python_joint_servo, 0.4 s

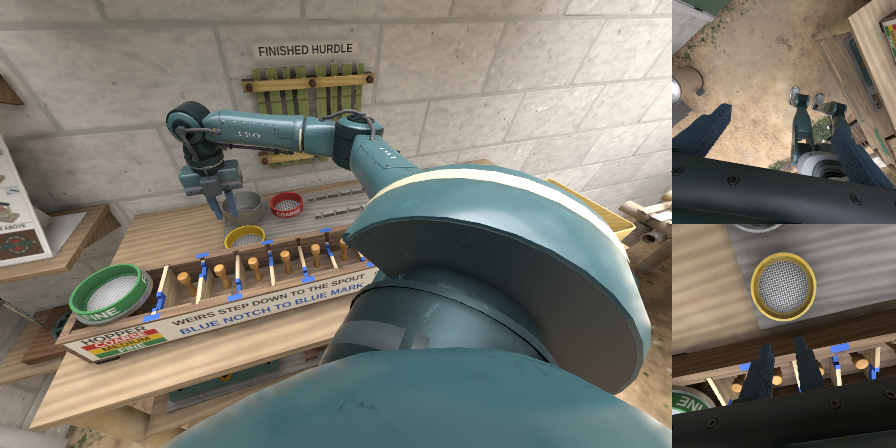R joints 81 51 -76 83 -96 96 74, 524 -321 177, 0 0 -100, -68 -73 0, 24. L joints 154 58 -115 100 -53 114 -138, 347 316 466, 0 0 -100, 0 -100 0, 110. Torso joints 448. Base. Head -59 42. Camera 72 -72 542, 38 -64 -67, -86 -51 0
right.servo_j([1.417, 0.888, -1.331, 1.444, -1.681, 1.681, 1.284])
right.gripper.move(0.024)
left.servo_j([2.683, 1.017, -2.013, 1.738, -0.929, 1.997, -2.407])
left.gripper.move(0.110)
torso.move(0.448)
base.move(0.000, 0.000, 0.000)
head.move(-1.031, 0.733)

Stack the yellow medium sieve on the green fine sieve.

right.servo_j([1.274, 0.992, -1.355, 1.368, -1.724, 1.513, 1.110])
left.servo_j([2.683, 1.018, -2.013, 1.738, -0.930, 1.997, -2.408])
